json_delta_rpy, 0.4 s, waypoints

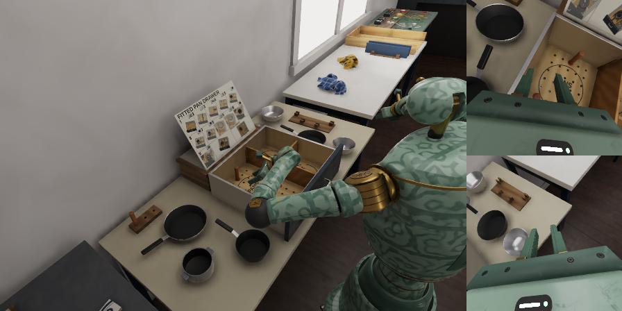R 551 -383 948, 70 -19 -68, -26 -97 0, 26. L 517 376 912, 53 46 -71, 65 -76 -1, 42. Base. Camera -280 779 1768, 72 -29 -63, -43 -90 -8

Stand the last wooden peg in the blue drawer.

{"right": {"position": {"x": 0.0, "y": 0.2, "z": 0.0}}, "left": {"position": {"x": 71.1, "y": 63.0, "z": 1.6}, "rotation": {"roll": 3.2, "pitch": -3.9, "yaw": -0.8}}, "base": {"forward": 0.0, "left": -0.1, "turn_left": 0.0}}
